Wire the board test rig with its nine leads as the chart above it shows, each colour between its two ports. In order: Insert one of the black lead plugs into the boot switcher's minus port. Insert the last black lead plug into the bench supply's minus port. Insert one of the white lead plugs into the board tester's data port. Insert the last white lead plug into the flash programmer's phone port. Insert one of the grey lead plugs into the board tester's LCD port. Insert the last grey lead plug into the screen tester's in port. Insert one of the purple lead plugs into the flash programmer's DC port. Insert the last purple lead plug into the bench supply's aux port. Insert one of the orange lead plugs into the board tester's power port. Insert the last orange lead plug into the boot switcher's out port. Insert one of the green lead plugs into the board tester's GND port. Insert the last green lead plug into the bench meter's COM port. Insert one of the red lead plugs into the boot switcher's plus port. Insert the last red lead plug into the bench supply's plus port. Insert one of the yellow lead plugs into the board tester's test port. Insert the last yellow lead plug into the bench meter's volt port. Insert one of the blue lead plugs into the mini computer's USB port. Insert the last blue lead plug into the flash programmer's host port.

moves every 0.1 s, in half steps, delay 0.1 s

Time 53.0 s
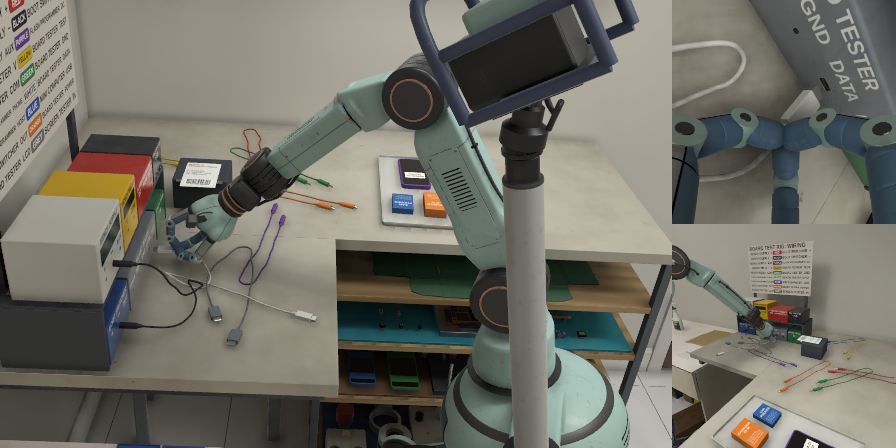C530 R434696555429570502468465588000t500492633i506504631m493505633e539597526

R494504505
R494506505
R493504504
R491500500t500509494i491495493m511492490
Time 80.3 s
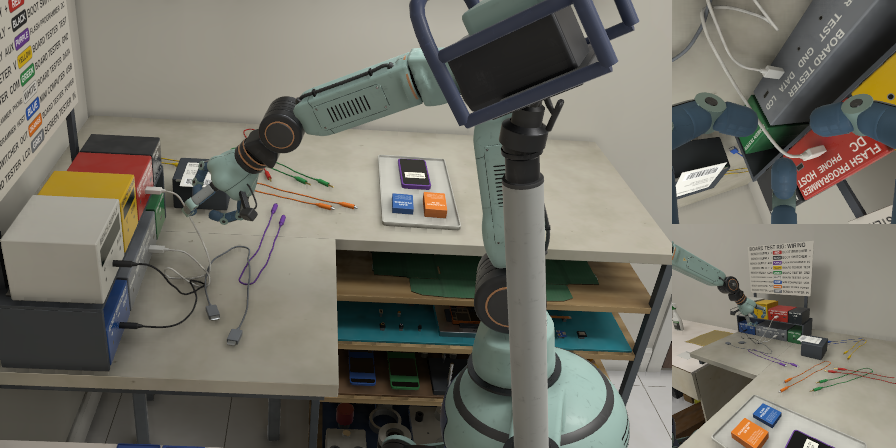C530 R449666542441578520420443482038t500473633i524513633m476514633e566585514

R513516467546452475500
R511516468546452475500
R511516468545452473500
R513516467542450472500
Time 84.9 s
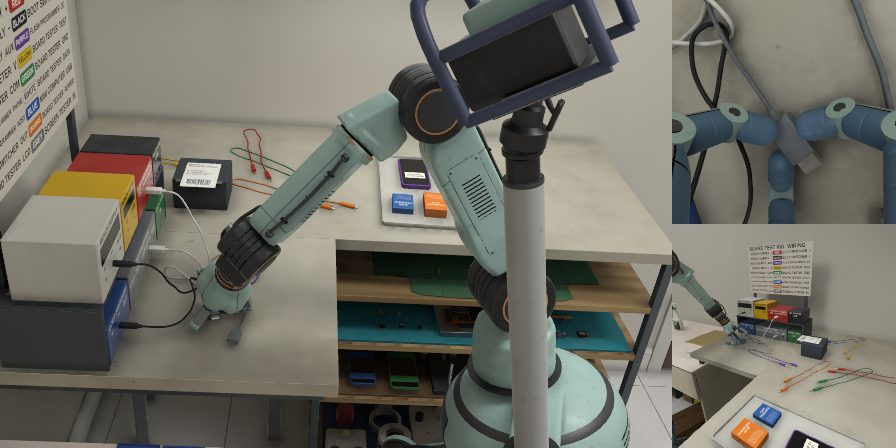C530 R456702517468583546548556432018t500487633i517507632m482508632e540594507

R501500502t500504500
R501494502t500504500
R500486500t500500499i497500499m503500499
R499476498t500502497i493497496m506497496
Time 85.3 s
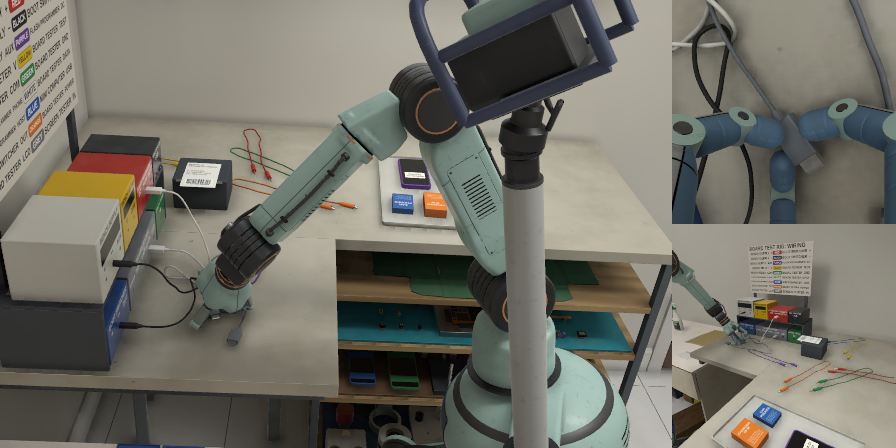C530 R456701518468583547548556432016t500491632i517509633m482510633e541594507

R500468500t500504496i490495494m510495494
R500464500
R500462500t500502499i490496494
R500466500
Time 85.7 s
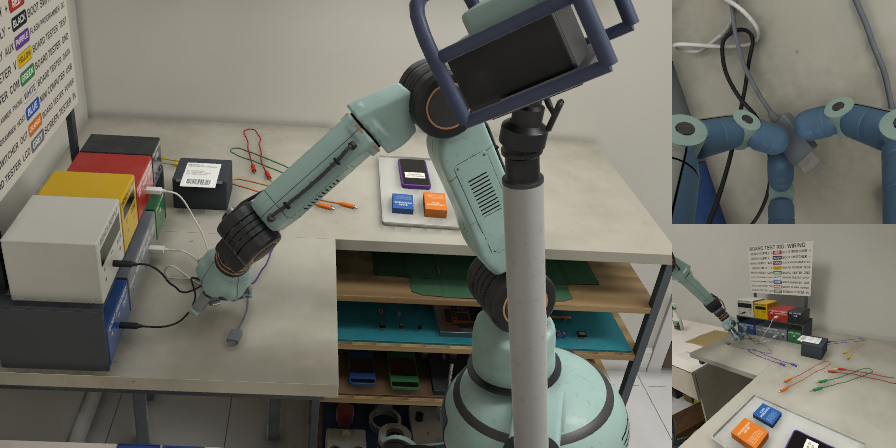C530 R456693517468583547548556433012t500495629i517506632m483507631e545592508

R500480500i489498494
Ri489499494
Rt500499501m510499495
hold
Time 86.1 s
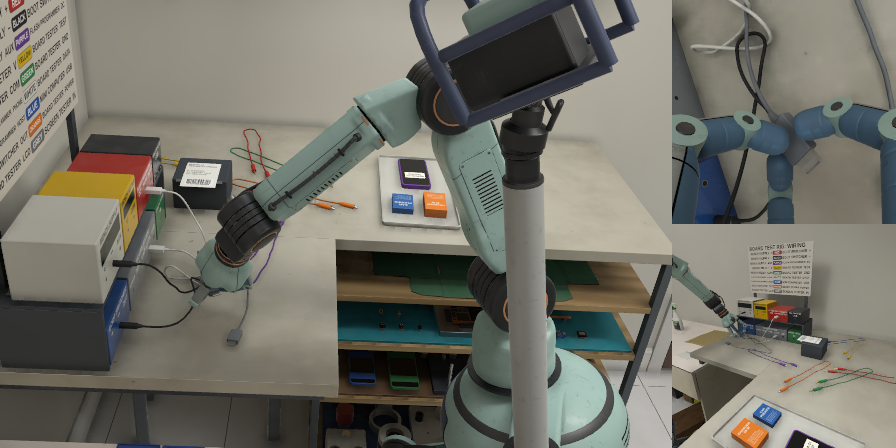C530 R456690517468583547548556433011t500494629i516506632m483507631e546591508

hold
R500474500t500501499i490498494m509498495
R505452502500502500500
R531454504500508500500
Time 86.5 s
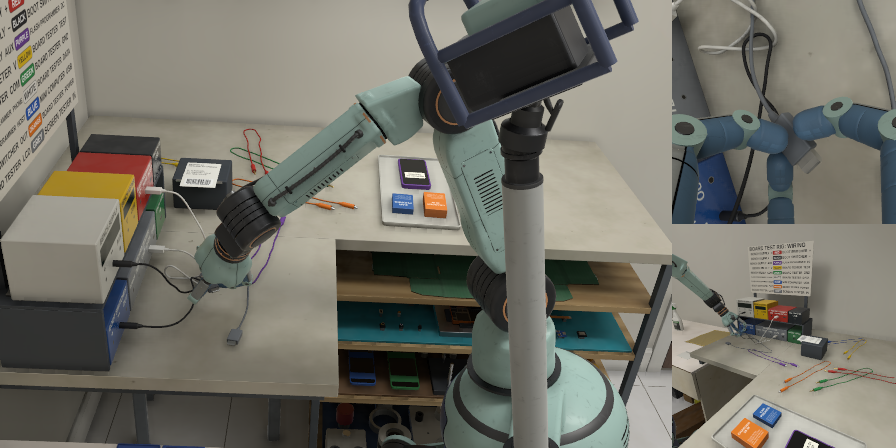C530 R457685518469583547547556432011t500494629i516506632m483506631e549590509

R559472506500514500500
R579500505500518500500
R589526507500520500500
R592538510499520498500
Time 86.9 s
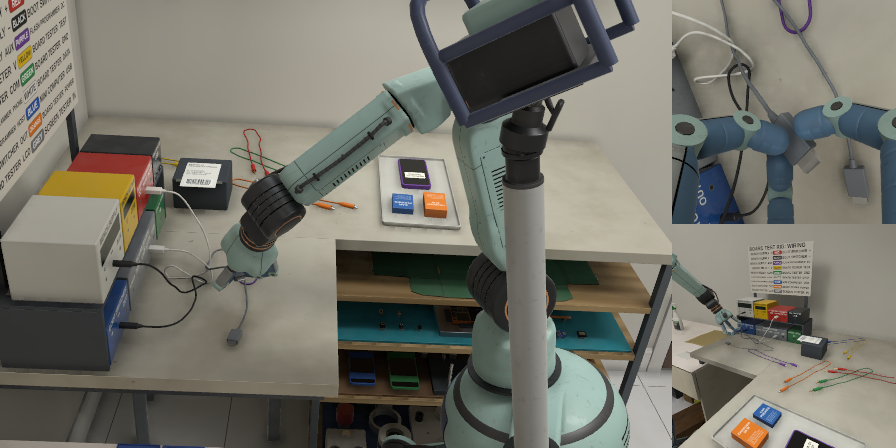C530 R473684519474582550538557427011t500495629i516506632m483506631e559586511

R588540510499518498500
R571554507501518497500
R545566504502514499500
R521562501500510500500
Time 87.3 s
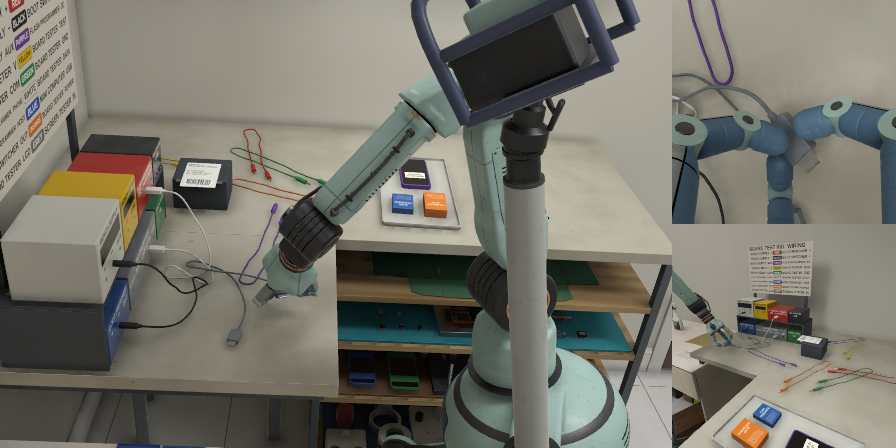C530 R488696521480582554529557423011t500495629i516505632m483506631e560586511

R504544500499504498500t500500501
R500524500
R500508500
Rt500499501
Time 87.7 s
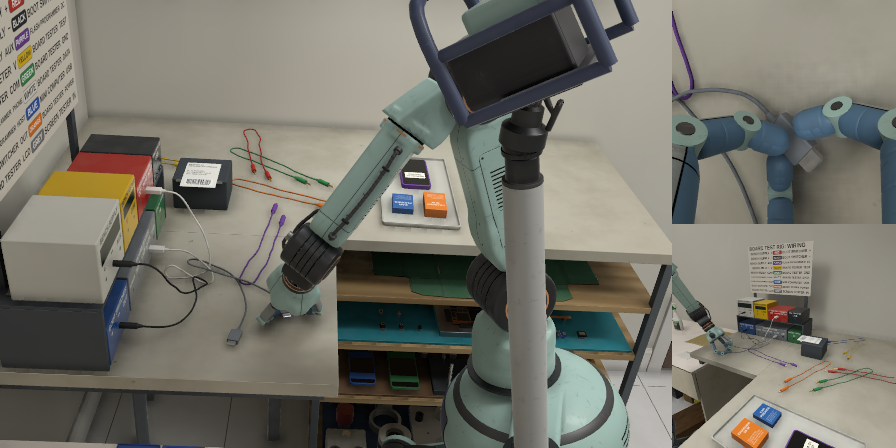C530 R489702521482582554528557422011t500495628i516505632m483506631e556587510

hold
Ri492499496m507499497
Ri497500499m503500499
Rt500499500i501501500m499501500
Rt500497500i503502500m497502500
Rt500495500i505503500m495503500
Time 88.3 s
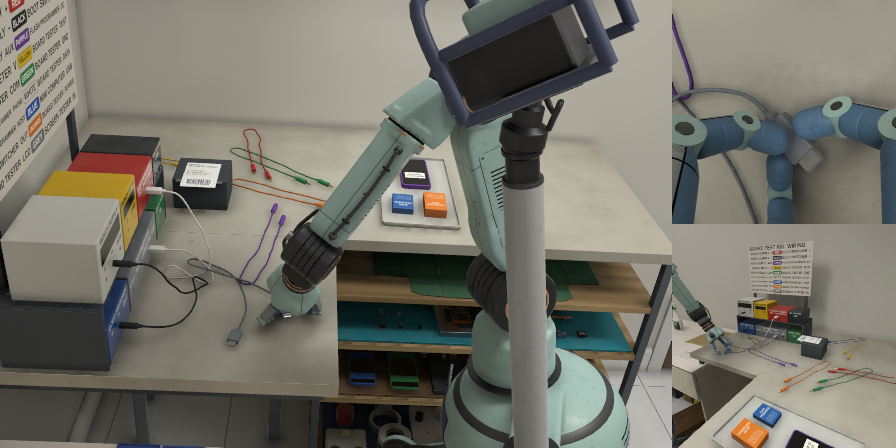C530 R489702521482582554528557422012t500494629i517506632m483507631e556587510

Rt500481503i511508500m487509502
Rt500482503i507507500m486511502
Rt500486503i503505501m487512503
Ri501504501m490511503
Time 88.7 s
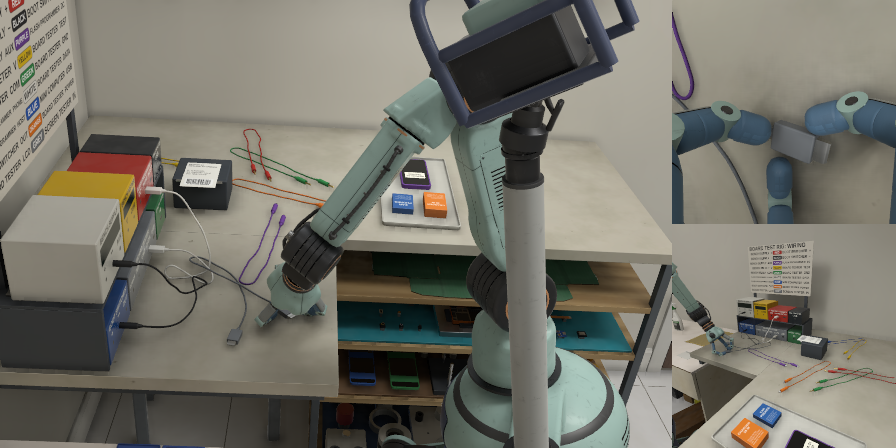C530 R489702521482583554528557422038t500476631i525511632m473512631e556587510

Ri500504501m492510504
Rt500499500i500504501m493511504
hold
Ri500504501m494511504
Rm494512504
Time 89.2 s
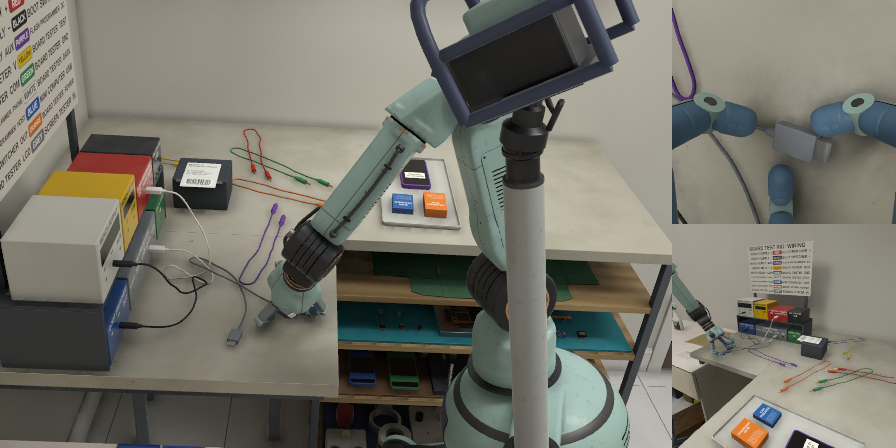C530 R489701521482583553527556422043t500472632i524514632m471515632e557587510

Rm494512505
hold
R499506498i501503502m494512506
R499498498m494513506
R499488498
R499476498i500499500
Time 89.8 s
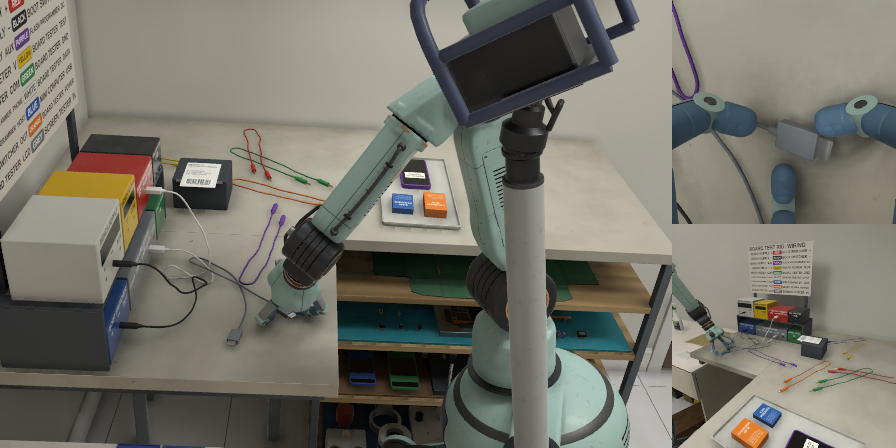C530 R489700521482583553527556422047t500472632i525517634m469521636e558587511

R500470500i500498499m497507502
R500478500m504495497
Ri500498499m509489495
Rm509488495
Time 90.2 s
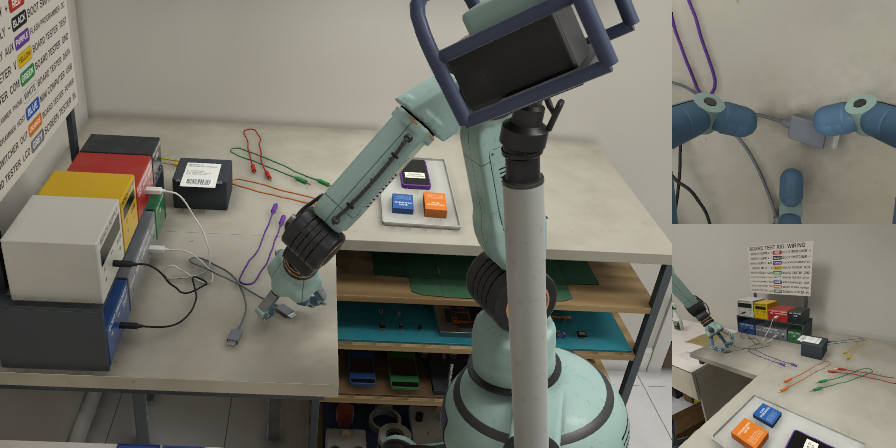C530 R489695521482582554528557422046t500473632i525515633m470522635e561586511

hold
hold
hold
hold
R500480500497502499500t500505500i491495500m509495500
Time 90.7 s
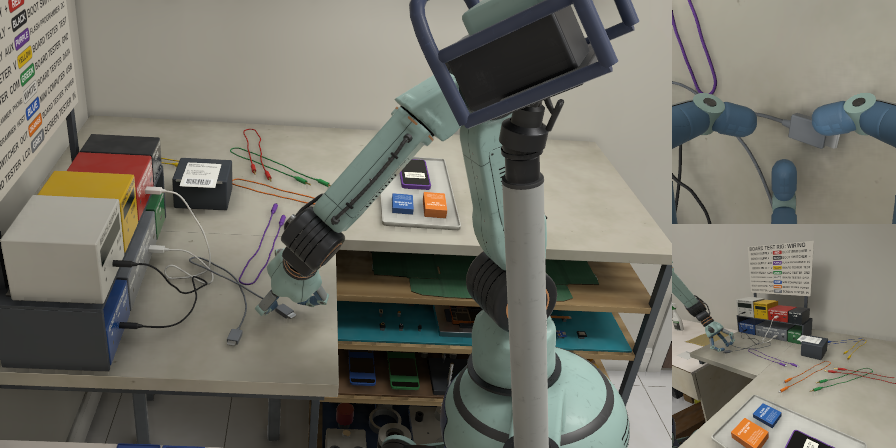C530 R489695521482582554528557422040t500472632i525514633m475514633e561586511

R499462503492504497500t500506500
R498460505477512489500t500507500i495498500m504497500
R494468505461522479500i496498500m503498500
R485476510451528473500i498499500m502499500
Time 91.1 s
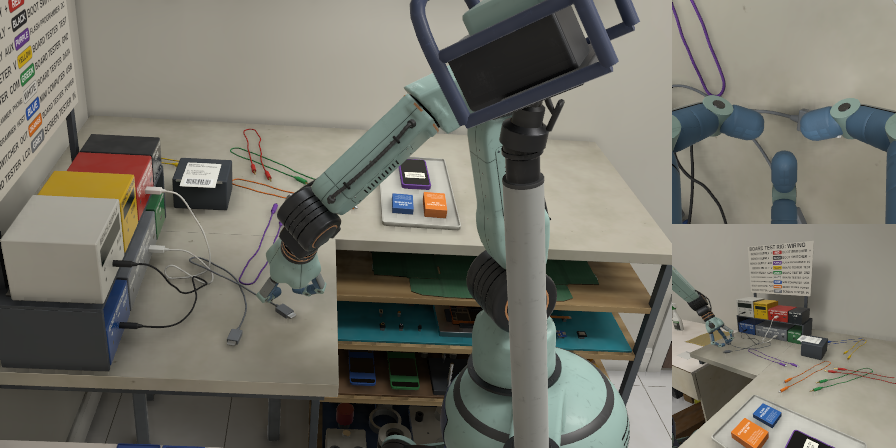C530 R489688521490589544525545414025t500479632i518510633m482510633e565585513

R478484513446532469500t500502500
R473496513446532464500t500500499i497498498m503498498
R473506513450532462500t500505497i492495495m508495495
R474512515453530461500t500501499i497498498m503498498
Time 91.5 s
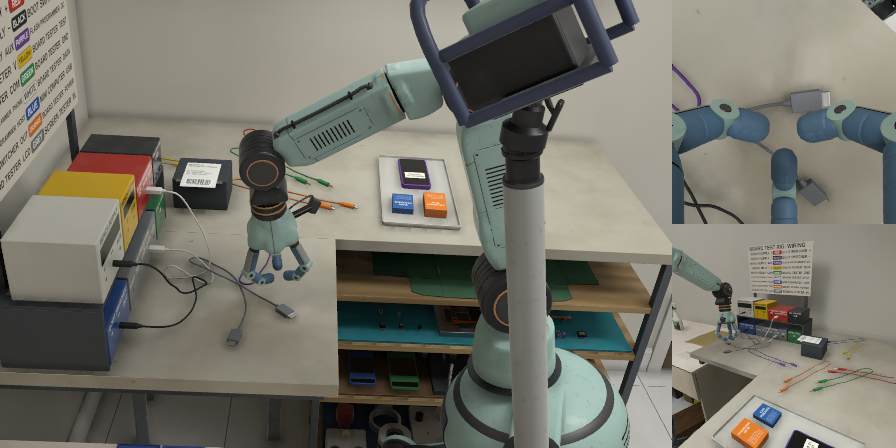C530 R485686523520598504508503400019t500481632i515508632m485509632e549590515

R477514516459526462500t500500502i502502502m498501502
R479512513470520470500t500499502
R485510510480514479500
R493506504489506487500
